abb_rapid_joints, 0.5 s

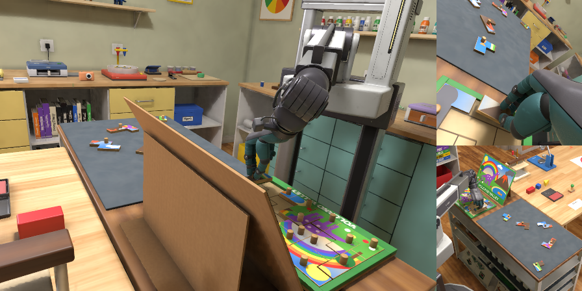R joints -17 80 145 -26 -106 134, 602 77 57, 1 1 -100, -47 -88 -2, 5, tips 15 38 122, 24 56 121, 7 60 122, -8 30 73, -17 32 64. Torso joints 645. Base. Camera 1194 398 360, -76 -56 -34, -62 78 9
MoveAbsJ [-16.8,80.2,145.0,-25.6,-105.8,133.6], vmax, fine, tool0;
g_MoveTo 5.0;
Set_thumb [15.3,38.0,121.8];
Set_index [23.9,56.5,121.1];
Set_middle [6.5,59.6,122.5];
Set_ring [-8.5,29.6,72.5];
Set_little [-17.5,31.6,64.4];
Set_torso [645.3];
Set_base [0.0,0.0,0.0];

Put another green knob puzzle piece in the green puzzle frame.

MoveAbsJ [-17.6,78.3,150.3,-27.8,-104.3,132.1], vmax, fine, tool0;
g_MoveTo 0.0;
Set_thumb [15.3,40.8,120.9];
Set_index [23.6,54.8,121.1];
Set_middle [6.5,57.6,121.7];
Set_ring [-8.7,29.8,72.3];
Set_little [-16.7,31.8,64.7];
Set_base [0.2,-0.1,0.0];
